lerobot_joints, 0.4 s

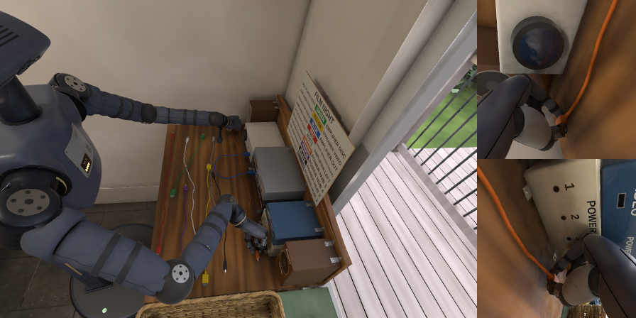R joints 62 32 -89 82 16 -89 59, 606 -288 14, -8 -62 -78, 98 -17 3, 0, tips 12 35 124, 16 57 126, 7 44 69, -10 40 61, -21 40 55. L joints 42 28 -37 61 0 -53 6, 711 393 14, 14 61 -78, -98 19 -3, 2, tips 13 -32 124, 16 -54 125, 7 -45 63, -10 -43 56, -22 -42 51. Torso joints 707. Base. Camera 375 -559 870, 26 63 -74, 95 -29 9
{"right_j1.pos": 61.6, "right_j2.pos": 32.1, "right_j3.pos": -89.0, "right_j4.pos": 81.8, "right_j5.pos": 16.2, "right_j6.pos": -88.8, "right_j7.pos": 58.7, "right_grip.pos": 0, "right_thumb_x.pos": 12.5, "right_thumb_y.pos": 35.3, "right_thumb_z.pos": 123.9, "right_index_x.pos": 15.9, "right_index_y.pos": 56.5, "right_index_z.pos": 125.8, "right_middle_x.pos": 6.6, "right_middle_y.pos": 43.6, "right_middle_z.pos": 68.8, "right_ring_x.pos": -9.7, "right_ring_y.pos": 40.1, "right_ring_z.pos": 60.6, "right_little_x.pos": -21.1, "right_little_y.pos": 39.7, "right_little_z.pos": 54.9, "left_j1.pos": 42.0, "left_j2.pos": 27.7, "left_j3.pos": -37.3, "left_j4.pos": 61.3, "left_j5.pos": 0.0, "left_j6.pos": -52.7, "left_j7.pos": 6.3, "left_grip.pos": 2, "left_thumb_x.pos": 13.5, "left_thumb_y.pos": -32.5, "left_thumb_z.pos": 123.5, "left_index_x.pos": 16.4, "left_index_y.pos": -54.0, "left_index_z.pos": 124.6, "left_middle_x.pos": 6.8, "left_middle_y.pos": -45.2, "left_middle_z.pos": 62.9, "left_ring_x.pos": -10.5, "left_ring_y.pos": -43.2, "left_ring_z.pos": 55.8, "left_little_x.pos": -21.7, "left_little_y.pos": -41.9, "left_little_z.pos": 51.1, "t1.pos": 706.6, "forward.pos": 0.0, "left.pos": 0.0, "turn_left.pos": 0.0}

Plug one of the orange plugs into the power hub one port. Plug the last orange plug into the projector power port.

{"right_j1.pos": 64.6, "right_j2.pos": 36.9, "right_j3.pos": -88.5, "right_j4.pos": 91.2, "right_j5.pos": 17.2, "right_j6.pos": -89.0, "right_j7.pos": 53.3, "right_grip.pos": 1, "right_thumb_x.pos": 18.0, "right_thumb_y.pos": 50.8, "right_thumb_z.pos": 119.0, "right_index_x.pos": 19.0, "right_index_y.pos": 40.5, "right_index_z.pos": 119.8, "right_middle_x.pos": 6.6, "right_middle_y.pos": 43.7, "right_middle_z.pos": 64.0, "right_ring_x.pos": -9.6, "right_ring_y.pos": 41.1, "right_ring_z.pos": 56.9, "right_little_x.pos": -21.2, "right_little_y.pos": 40.7, "right_little_z.pos": 52.2, "left_j1.pos": 42.7, "left_j2.pos": 32.7, "left_j3.pos": -38.6, "left_j4.pos": 69.4, "left_j5.pos": 8.4, "left_j6.pos": -54.2, "left_j7.pos": -0.4, "left_grip.pos": 0, "left_thumb_x.pos": 19.6, "left_thumb_y.pos": -57.2, "left_thumb_z.pos": 114.2, "left_index_x.pos": 21.1, "left_index_y.pos": -31.5, "left_index_z.pos": 114.2, "left_middle_x.pos": 6.7, "left_middle_y.pos": -44.7, "left_middle_z.pos": 63.5, "left_ring_x.pos": -10.3, "left_ring_y.pos": -42.9, "left_ring_z.pos": 55.7, "left_little_x.pos": -21.2, "left_little_y.pos": -41.4, "left_little_z.pos": 51.6, "t1.pos": 707.2, "forward.pos": 0.0, "left.pos": 0.0, "turn_left.pos": 0.0}
